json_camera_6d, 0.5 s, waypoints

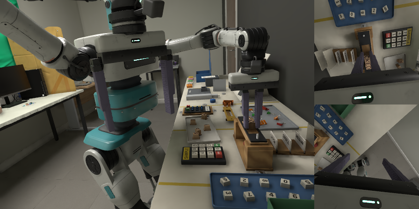R -32 24 414, 12 95 28, -88 23 -42, 128. L 302 62 620, 12 95 29, -97 6 22, 21. Base. Camera 378, -12 -95 -29
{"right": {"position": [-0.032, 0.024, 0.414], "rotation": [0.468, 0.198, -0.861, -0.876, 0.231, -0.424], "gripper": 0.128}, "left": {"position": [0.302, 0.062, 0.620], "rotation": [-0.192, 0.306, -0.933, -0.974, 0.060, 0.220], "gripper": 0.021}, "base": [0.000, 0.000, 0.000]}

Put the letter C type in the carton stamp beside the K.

{"right": {"position": [-0.032, 0.023, 0.413], "rotation": [0.474, 0.197, -0.858, -0.873, 0.231, -0.429], "gripper": 0.128}, "left": {"position": [0.303, 0.065, 0.623], "rotation": [-0.194, 0.311, -0.930, -0.974, 0.051, 0.221], "gripper": 0.032}, "base": [-0.001, 0.000, 0.000]}
